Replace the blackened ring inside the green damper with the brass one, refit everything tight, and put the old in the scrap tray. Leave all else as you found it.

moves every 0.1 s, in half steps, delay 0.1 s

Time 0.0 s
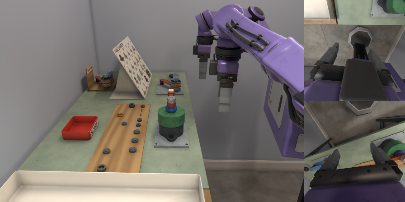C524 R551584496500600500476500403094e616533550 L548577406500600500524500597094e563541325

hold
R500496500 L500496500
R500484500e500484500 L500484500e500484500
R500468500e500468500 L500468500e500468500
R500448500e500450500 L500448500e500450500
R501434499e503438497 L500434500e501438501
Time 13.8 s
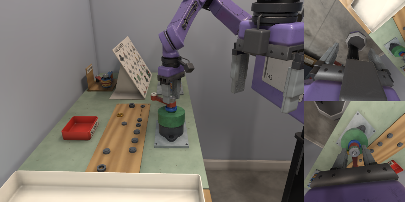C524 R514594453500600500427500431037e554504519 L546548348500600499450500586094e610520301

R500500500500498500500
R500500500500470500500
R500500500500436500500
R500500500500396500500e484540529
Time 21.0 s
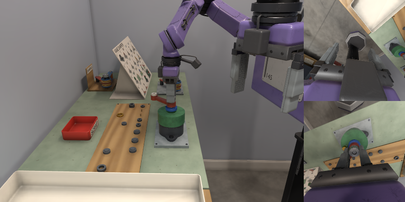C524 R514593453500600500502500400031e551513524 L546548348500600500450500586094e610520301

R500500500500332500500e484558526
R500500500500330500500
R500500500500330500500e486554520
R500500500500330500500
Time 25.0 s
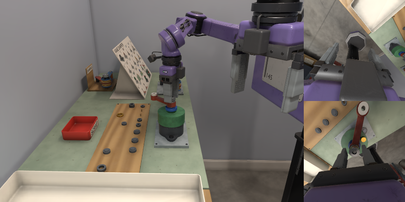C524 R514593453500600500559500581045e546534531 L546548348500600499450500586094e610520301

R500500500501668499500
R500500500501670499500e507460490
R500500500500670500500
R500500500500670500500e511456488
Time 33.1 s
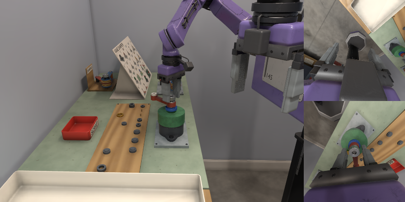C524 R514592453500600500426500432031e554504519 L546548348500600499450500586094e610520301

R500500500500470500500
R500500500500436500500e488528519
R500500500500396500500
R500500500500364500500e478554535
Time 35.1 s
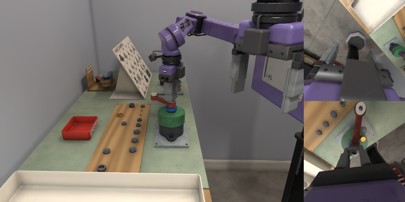C524 R514592453500600500534500594031e545536531 L546548348500600499450500586094e610520301

R500500500500332500500e493544499
R500500500500330500500
R500500500500330500500
R501500501500334500500e496544499
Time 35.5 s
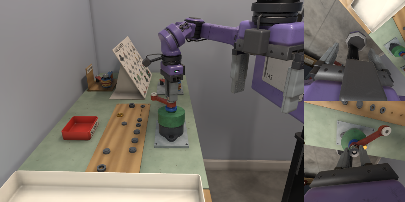C524 R514592453500600500449500586031e544543531 L546548348500600500450500586094e610520301

R501500501500350500500
R500500500500374500500
R500500500500416500500
R500500500500454500500
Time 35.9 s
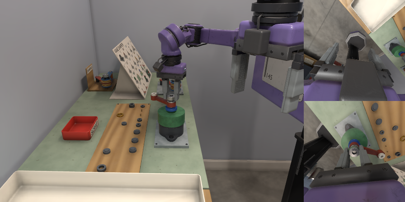C524 R514592453500600500405500532031e544547531 L546548348500600500450500586094e610520301

hold
R500500500500494500500
hold
hold
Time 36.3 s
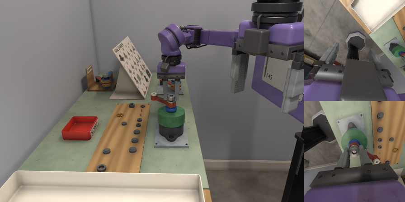C524 R514592453500600500401500512031e544548531 L546548348500600500450500586094e610520301

R500492500
R500486500
R500484500
hold
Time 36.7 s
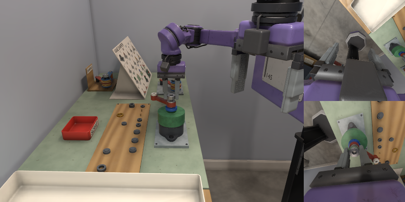C524 R514591453500600500401500512031e544547531 L546548348500600499450500586094e610520301

hold
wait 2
R500484500
R501470499500502500500
R504466484500510500500
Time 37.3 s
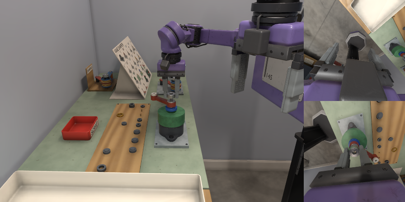C524 R514589453500600500401500512031e544546531 L546548348500600499450500586094e610520301

R508472466500524500500
R512488429500550500500e467478441
R517504392500574500500
R523534362500594500500
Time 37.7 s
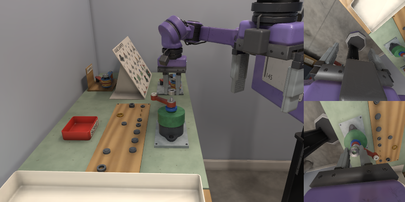C524 R515586447500600500404500526031e540542524 L546548348500600499450501586094e610520301

R524566347500604500500
R526598345500606500500e457508365
R524620352499602501500e465530365
R525640366499594501500e475550375
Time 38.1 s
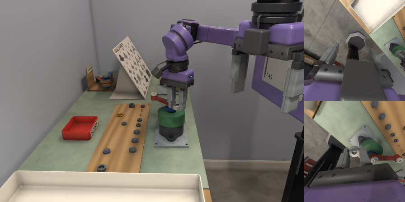C524 R518595425501600501430500571031e532541504 L546548347500600499450500586094e610520301

R521650382497584503500e484560383
R517650412497564503500e495570410
R511638439497542503500
R506610467499522501500
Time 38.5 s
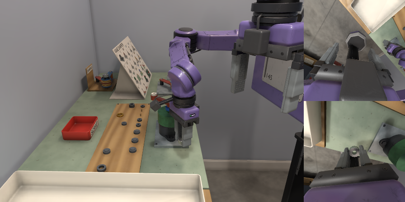C524 R521617407500600501466499594031e531551488 L546548347500600499450500586094e610520300

R505580486 L501500501
R501550496
R500528500
hold
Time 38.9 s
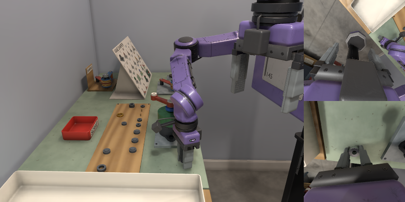C524 R521629405500600500472500596031e531556486 L546548348500600499450500586094e610520300

hold
hold
hold
R501502501500500500514
hold
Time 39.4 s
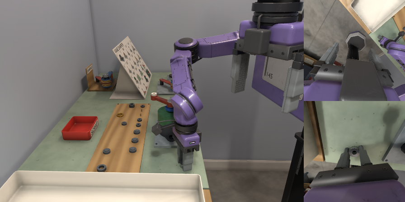C524 R521630405500600500472500596031e531556486 L546548348500600499450500586094e610520300

hold
R500502500
R500494500
R500480500
R500448503500504500500
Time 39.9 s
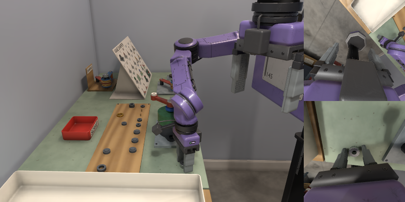C524 R521630405500600500472500596045e531555486 L546548348500600499450500586094e610520300

R497410509500508500500e496450518
R495376528500520500500e497426535 Le503496500
R490356554500536500500e502410559
R488352582500556500500e509400583
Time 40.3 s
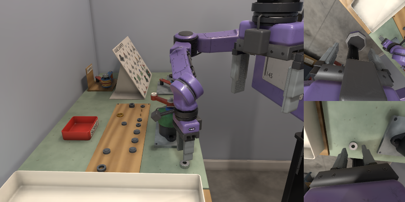C524 R521617406500600500477500597045e530550488 L546548347500600500449500586094e610519300

R483354608500572500500e521396603
R481368628501586499500e534402618
R477386643501598499500e549412629
R477414652501606499500e559432633
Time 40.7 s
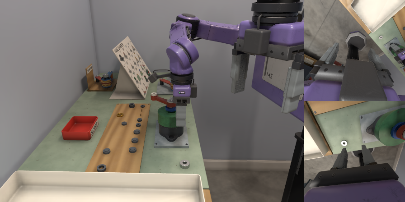C524 R518593425499600500520501598045e535531507 L546548347500600500450500586094e610519300

R476444656501608499500e566454631
R480474643500598497500
R483496619500582497500
R487522584501558499500
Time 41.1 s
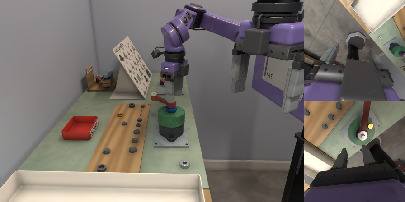C524 R515587445499600499563501578045e542526522 L546548348500600500450500586094e610519300

R493550548501536499500
R495568523
R499570507e492532503
R500554503e492528500
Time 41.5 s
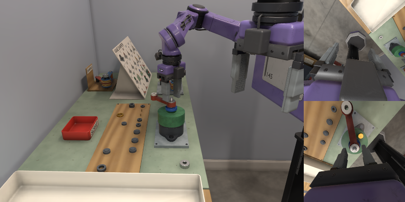C524 R514593453500600500577500564045e547527530 L546548348500600500450500586094e610519300

R501536501
hold
hold
R500502500
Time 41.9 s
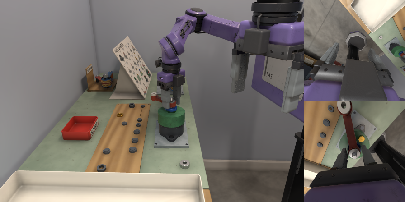C524 R514599453500600500577500563045e546531530 L546548348500600499450500586094e610519300

hold
hold
R500500500500500500478
hold
hold
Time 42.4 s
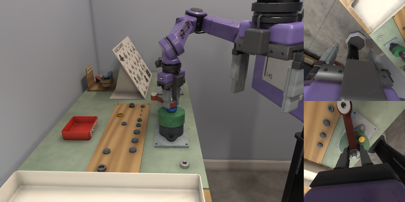C524 R514599453500600500577500563032e546531530 L546548348500600499450500586094e610519300

R500500500
R500498500
R500484500
R500466500
R500438500
R501420501
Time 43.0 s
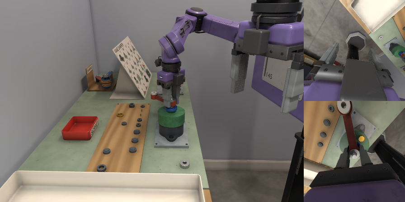C524 R514597453500600499577500563032e546530530 L546548348500600499450500586094e610519300

R503428506501504501500
R507448515501510501500
R518474542501530501500e529494533
R532496571500550500500
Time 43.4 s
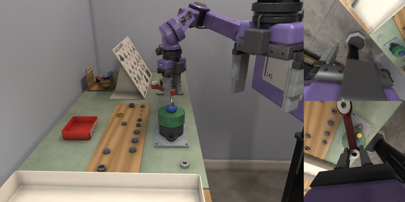C524 R515587455500600500580500560032e549525532 L546548347500600500450500586094e610519300

R547528605500574500500
R557560626500588500500
R560596629501590499500
R554624617501584499500
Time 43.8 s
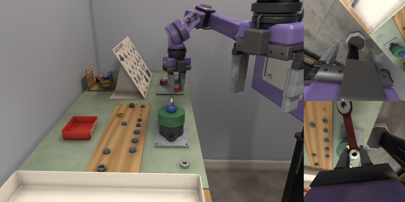C524 R521592469499600499596501529032e558528542 L546548348500600500450500586094e610519300

R543646591501566499500
R533658564501548499500e545570537
R521648536503528500500e513550515
R513628518
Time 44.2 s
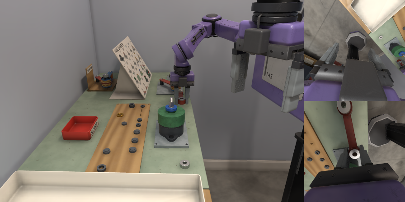C524 R528613483500600499600500494032e570539553 L546548348500600500450500586094e610519300

R506594508
R503566503
R500538500
hold
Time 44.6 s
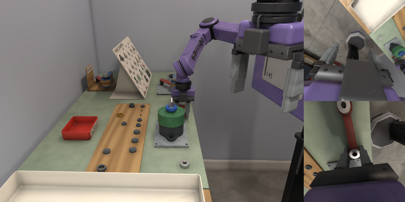C524 R529629485500600500600500490032e568544552 L546548348500600499450500586094e610519300

hold
hold
R500502500
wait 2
R500502500497500500514
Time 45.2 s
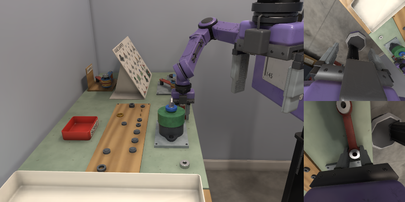C524 R529630484500600501600500490032e567544552 L546548347500600500450500586094e610519300

hold
R500502500
hold
R501492499
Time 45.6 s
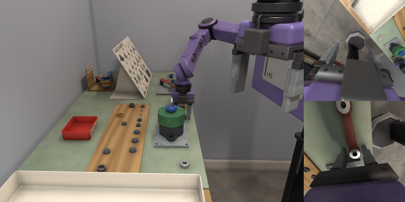C524 R529630485500600500599500490046e567544552 L546548348500600499450500586094e610519300

R501478499
R500450497
R497414497
R493382485500502500500
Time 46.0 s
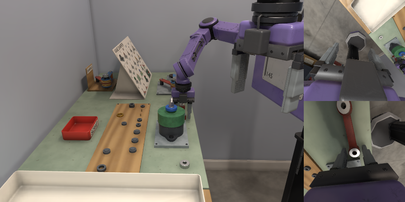C524 R529628484500600500600500490046e568544553 L546548348500600499450500586094e610519300

R485358466500506500500
R473358438500512500511e458440466
R458370405501520499500e423422436
R447400381501526499500
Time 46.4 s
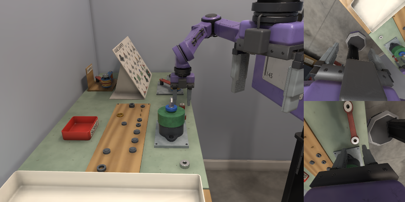C524 R526606479499600500599501486057e566535550 L546548348500600499450500586094e610519300

R441434364501528499500
R446468371500528500500
R456496392497522500500
R471520426497516500500
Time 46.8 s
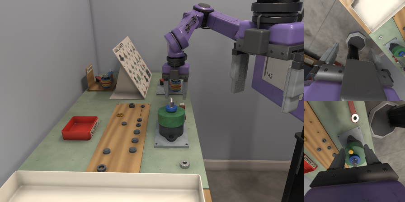C524 R517596460500600501596500472057e550524533 L546548347500600499450501586094e610519300

R482538458e466512460
R490542482
R496534493
R499520499
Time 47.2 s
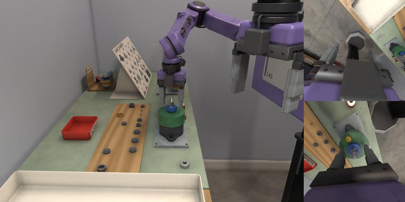C524 R514601453500600500595500467057e546526528 L546548348500600499450500586094e610519300

hold
hold
hold
hold
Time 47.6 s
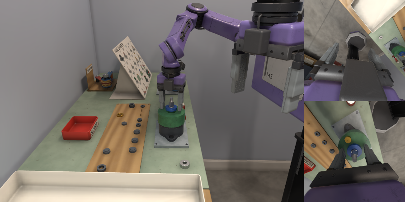C524 R514602453500600500595500468057e546526528 L546548347500600500450500586094e610519300

R500500500500502500476
R500500500
hold
hold
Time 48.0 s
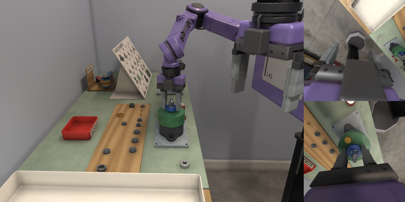C524 R514602453500600500594500467043e546526528 L546548348500600499450500586094e610519300

R500498500
R500492500
R500480500
R500458500
R500434500
R501420501e514470502
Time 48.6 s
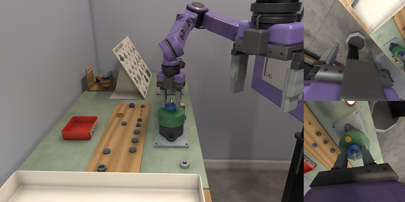C524 R514598453500600499594500467043e547524528 L546548348500600499450500586094e610519300

R500418503e516470504
R500426514e520476514
R499440533501504499500e528484526
R499466571500510500500e541506553
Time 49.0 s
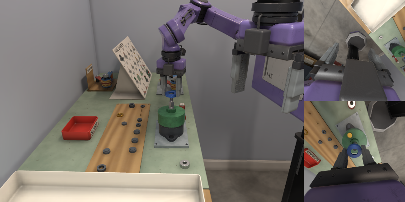C524 R514586455500600500594500466043e550520530 L546548347500600500450500586094e610519300

R501496606500516500500
R501538636500520500500
R500574651501522499500
R500608651501522499500
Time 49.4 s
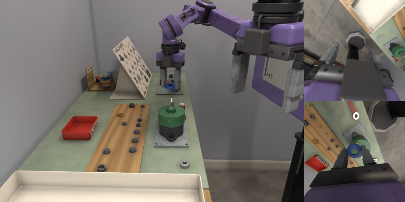C524 R514588472500600499591500458043e560525543 L546548348500600500450500586094e610519300

R501628644501522499500
R502644632503520500500
R503652616503518500500
R502650588e536564529
